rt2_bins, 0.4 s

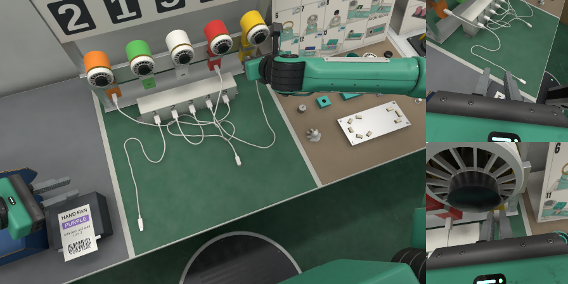R 693 -211 134, 76 0 -65, 0 -100 0, 11. L 472 324 181, 26 -72 -64, -94 -34 1, 27. Base. Camera 253 84 766, 34 -15 -93, -34 -94 3

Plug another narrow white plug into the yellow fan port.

0 127 128 128 128 128 128 202 128 128 128 128 128 128 193 128 128 128
